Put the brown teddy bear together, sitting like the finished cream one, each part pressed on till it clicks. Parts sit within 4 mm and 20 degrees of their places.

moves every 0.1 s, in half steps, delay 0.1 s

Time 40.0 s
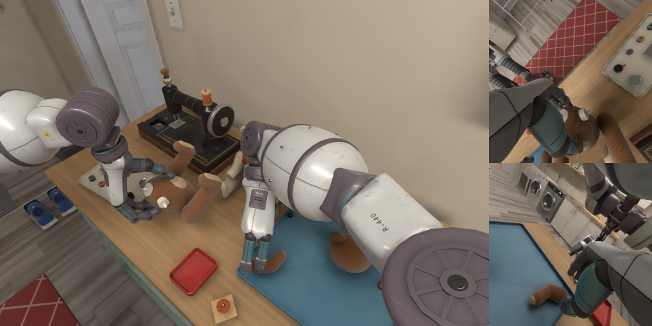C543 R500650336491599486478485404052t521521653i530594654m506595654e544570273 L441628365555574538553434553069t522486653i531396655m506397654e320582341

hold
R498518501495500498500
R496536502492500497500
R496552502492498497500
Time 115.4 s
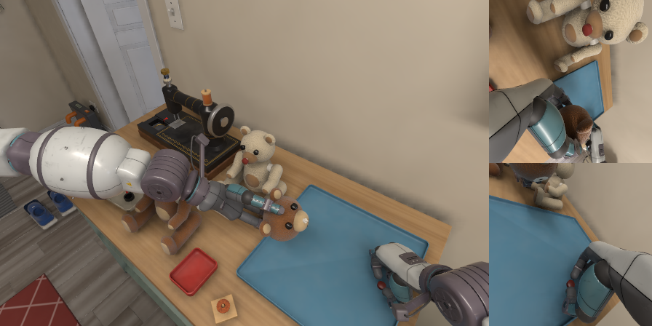C543 R571668322500600500491500600006t524540633i526577636m509554593e594600185 L510631346593506464494406466077t518488653i531391655m505391655e345585357

Rt500502500i501495500
Rt500502500i501495500
Rt500498500i500499500
Rt500500498i500498498m500500499
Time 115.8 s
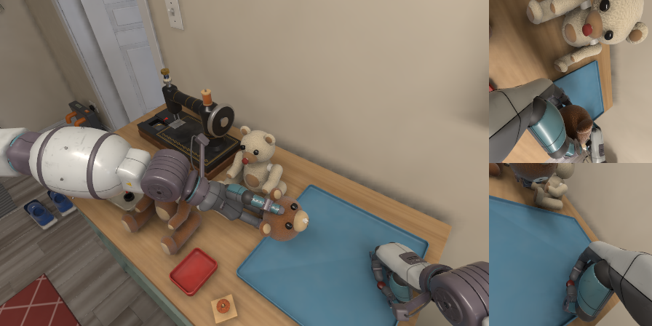C543 R571668322500600500491500600003t524541634i527574636m509554593e594600185 L510631346593506464494406466077t518488653i531391655m505391655e345585357

Rt500502498m500500496
Rt501504498i501496498
Rm500500496
Ri500497500m500500496
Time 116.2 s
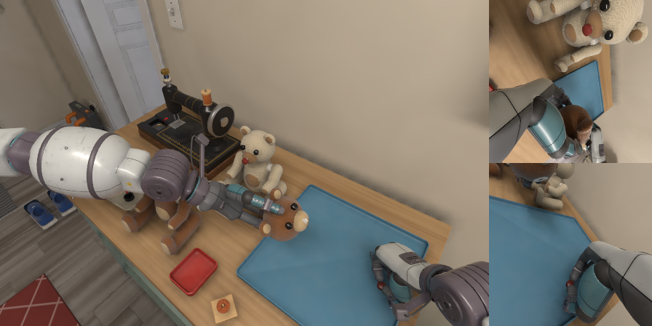C543 R571668322500600500491500600002t524541632i527573635m509554589e594600185 L510631346593506464494406466077t518488653i531391655m505391655e345585357

Rm500500496
R500500500
R500490500t500504500m500500498
R500474500 Lt507448487
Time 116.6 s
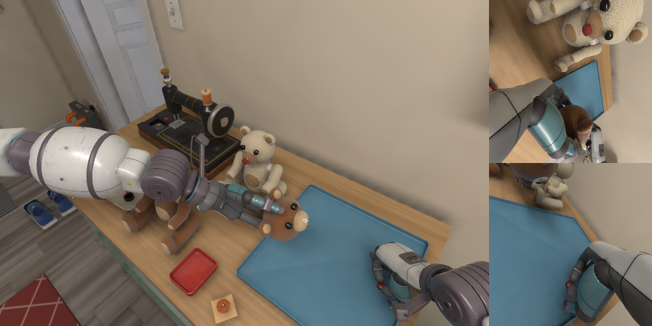C543 R571668322500600500491500600002t524541632i527572636m509554585e594600185 L510631346593506464494406466077t518488653i531391655m505391655e345585357

R496436500i501496498
R491398500t500504499i501495498m500500499e500458496
R486378502505502511500t500505498m500501497e501456487
R478380501510506522500e500470480
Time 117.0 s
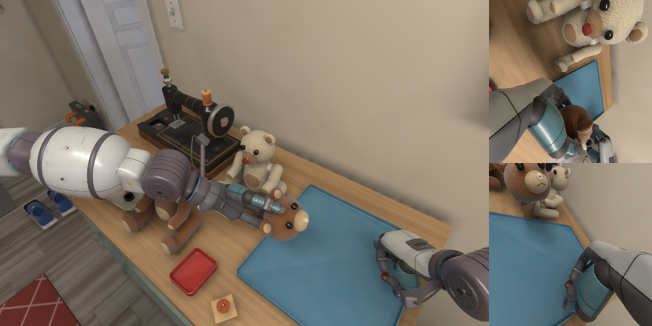C543 R569652322499600501491499600001t524541634i527572636m509554584e594596184 L510631346593506464494406466077t519488653i531391655m505391655e345585357

R472392501516512532500t500504498i500496498e501488467
R467400504520514539500i501496498m500500498e500498465 L502498499
R460418504522514545500t501505498i501495498e500510465
R457430506522514545500t501506497i501495497m500500498
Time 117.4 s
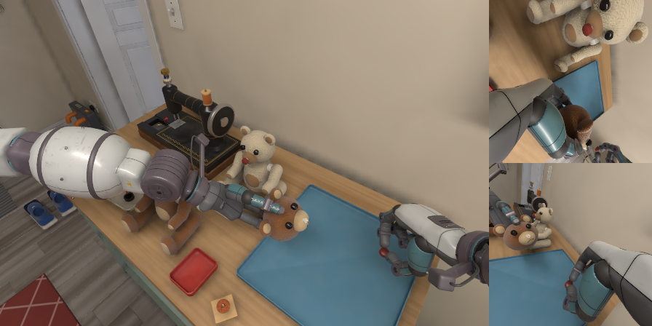C543 R562628323476596514501486599002t524542634i527572636m509555581e594591178 L510631346593506464494406466077t519488653i531391655m505391655e345585357

R453448508522514545500i501494497
R448458510524514544500
R443474514524514544500m500501499e498528481
R435486522524514544500e499526492
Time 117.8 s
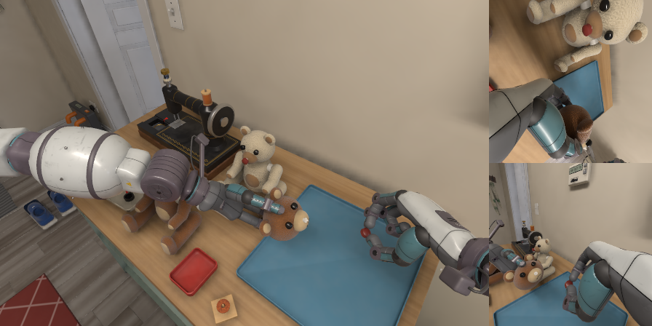C543 R550617326450580533518473594002t524542634i527572636m509555579e594596172 L510631346593506464494406466077t519488653i531391655m505391655e345585357

R424506531520512539500e500524511
R418526538516510532500e501524532
R430530535511506519500e501526537
R452526525e500522530
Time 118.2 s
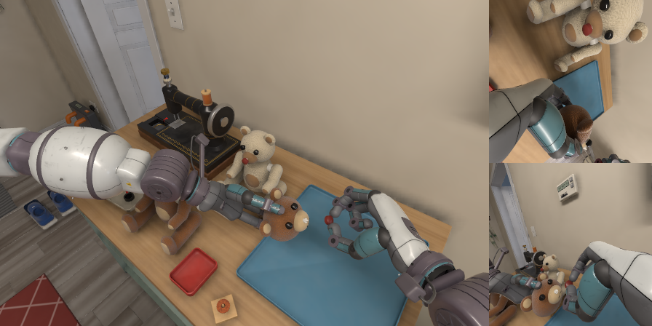C543 R533618334435560547534467588002t524542634i527572636m509556579e594601176 L510631346593506465494406466077t519488653i531391655m505391655e345585357

R475514513i501495498
Rt501504498i501497498
R500502500t500503499m500499502
Rm500499503
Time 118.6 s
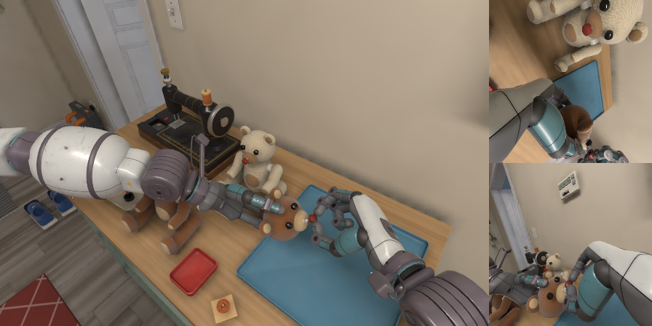C543 R530620336435559548534467588002t524542633i527572636m509556579e594603179 L510631346593506464494406466077t519488653i531391655m505391655e345585357

Ri500497499m500499504
hold
R499502498
R496504495504502500500
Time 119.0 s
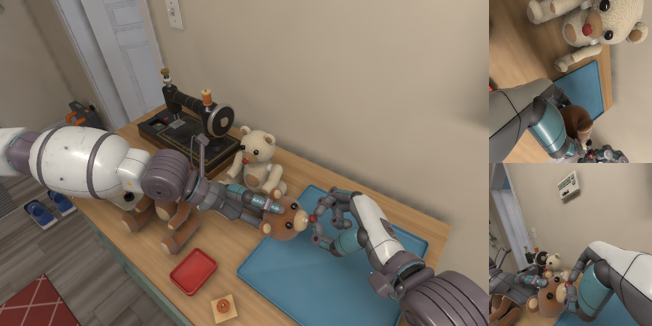C543 R530620336435559548534467588001t524542634i527572636m509555583e594603179 L510631346593506464494406466077t519488653i531391655m505391655e345585357

R494506496504506500500
R495506498
R495504502
R495504504
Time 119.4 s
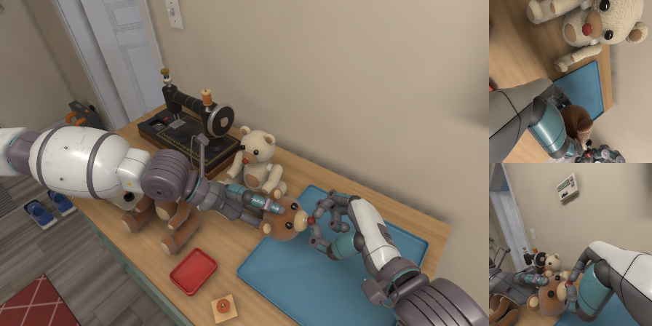C543 R529621335436558550536465586001t524542634i527572636m509555583e594608178 L510631346593506464494406466077t519488653i531391655m505391655e345585357

R495504504
R495504504
R495504502502500499500
R496504502
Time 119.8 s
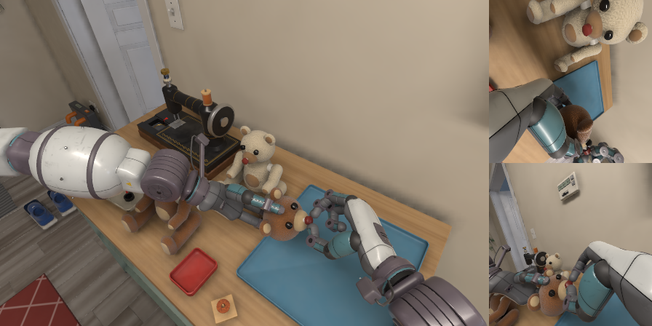C543 R527622336436558551536464586001t524542634i527572636m509555583e594610180 L510631346593506464494406466077t519488653i531391655m505391655e345585357

R496504502
hold
hold
Rm500500501
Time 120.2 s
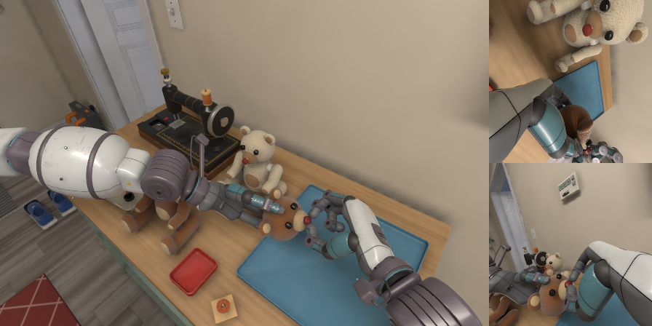C543 R527623336436558551536464586001t524542634i527572636m509555583e594610180 L510631346593506464494406466077t519488653i531391655m505391655e345585357

Rt501504498i501497498
Rt500502499i500498499
Rt500501500i500499500m500500499
Rt500499500i500501500m500500499
hold
Rt500498500i500502500
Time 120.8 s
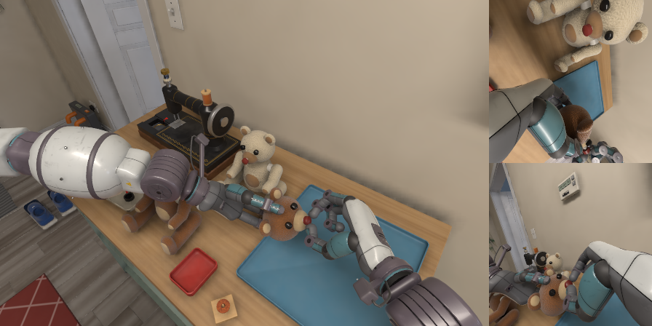C543 R527623336436558551536464586002t524541634i527572635m509555583e594610180 L510631346593506464494406466077t519488653i531391655m505391655e345585357

Rt500498500
Rt500495500i499505500
Rt500496500
Rt500498500i499504500m500499504
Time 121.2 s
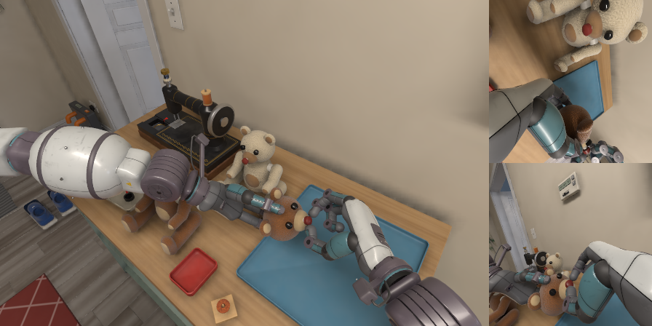C543 R527623337436558551536464586007t524538634i527575635m509555583e594610180 L510631346593506464494406466077t519488653i531391655m505391655e345585357

Rt500501500m500499507
R502496499i500501500m500500507
R508492494m500500506
R510488489
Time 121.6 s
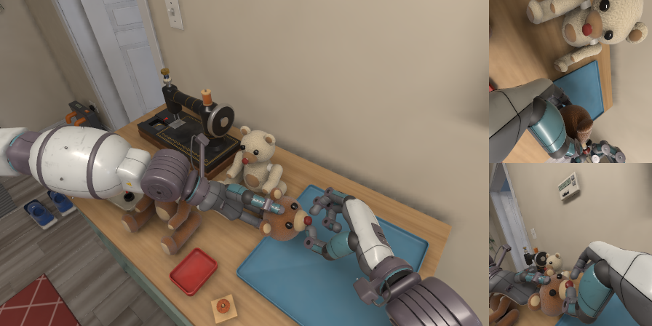C543 R528622336436558551536464586008t524538634i526578636m509554590e594609179 L510631346593506464494406466077t519488653i531391655m505391655e345585357

R505490491
R500494496499502498500t500503500i500497500m500500501
R498500501t500505500i500495500
R498502501500500500500
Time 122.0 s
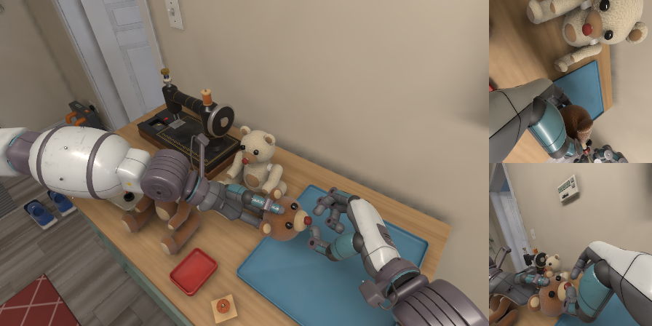C543 R528621335437559551537464586004t524540634i526576636m509554592e594609178 L510631346593506464494406466077t519488653i531391655m505391655e345585357

R498502501t500504500i501495500
R498502501i501495500
R497502503t500503500i501495500e501496506
R495504504t500503500i500495500 L502498499
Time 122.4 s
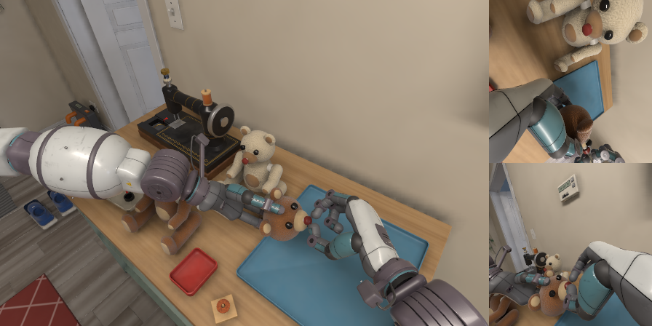C543 R528621335437558551536464586000t524544634i527571636m509554593e594609178 L510631346593506464494406466077t519488653i531391655m505391655e345585357

R493506505t500504500i500495500 L505496498
R493506505t500504500 L508492494
R490510507t500504500 L513488490
R484514509500500500500t500504500 L516486486
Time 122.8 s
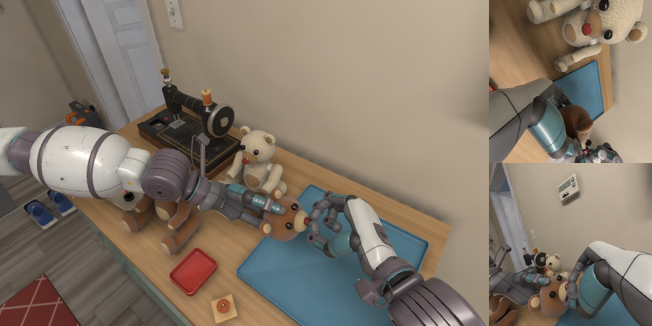C543 R528621336437558551537464586000t524548633i528566635m509554593e594609179 L511631346593507465494406466077t518488653i531391655m505390655e346585357

R481518511 L518482486t507451488i499539494m501524496
R479520512 L521480484
R477520512t501499500 L522480481
R477522512t501501500i500497500m500500498 L524480481
